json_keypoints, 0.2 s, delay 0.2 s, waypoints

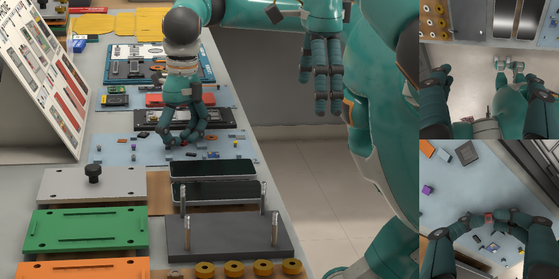R 474 -64 -4, 0 1 -100, -74 -67 -1, 13, tips 0 -16 130, 12 14 131, -12 14 130. L 293 228 200, 0 0 -100, 0 -100 0, 126, tips 0 75 145, 12 -74 147, -12 -74 147. Base. Camera 561 1205 526, -10 -92 -38, -99 11 1
{"right": {"points": [473.5, -65.2, 116.3, 485.8, -53.3, -3.6, 461.4, -75.3, -3.8], "thumb": [0.0, -15.7, 129.6], "index": [11.5, 14.4, 130.6], "middle": [-11.5, 14.1, 130.2]}, "left": {"points": [292.6, 228.4, 319.7, 293.0, 155.2, 199.8, 292.7, 301.3, 199.7], "thumb": [0.0, 75.1, 145.4], "index": [11.5, -74.0, 146.6], "middle": [-11.5, -74.0, 146.6]}, "base": [0.0, 0.0, 0.000]}

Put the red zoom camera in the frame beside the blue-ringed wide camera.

{"right": {"points": [473.9, -63.5, 117.0, 480.4, -56.7, -3.0, 465.5, -70.0, -3.0], "thumb": [0.0, -8.5, 129.7], "index": [11.5, 6.6, 130.7], "middle": [-11.5, 6.2, 130.3]}, "left": {"points": [292.4, 228.4, 319.4, 292.6, 155.3, 199.4, 292.3, 301.4, 199.4]}, "base": [-0.2, 0.0, 0.000]}
